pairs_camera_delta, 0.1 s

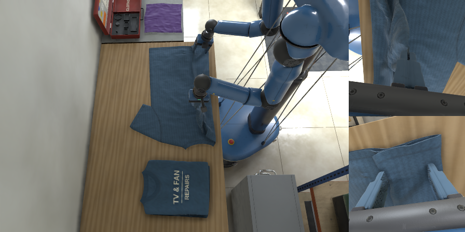R 161 -417 1773, -22 39 90, 98 8 20, 70. L 114 -58 1438, -4 39 92, -100 -1 -4, 2. Base. Camera 1499, -3 -39 -92

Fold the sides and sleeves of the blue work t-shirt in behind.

R: position x=+0 y=+0 z=+1 rotation rx=+0.0 ry=-0.1 rz=+0.0 grip=+1 | L: position x=+17 y=-8 z=-17 rotation rx=-0.1 ry=-2.3 rz=+1.0 grip=-2 | base forward=+0 left=+0 turn_left=+0.0
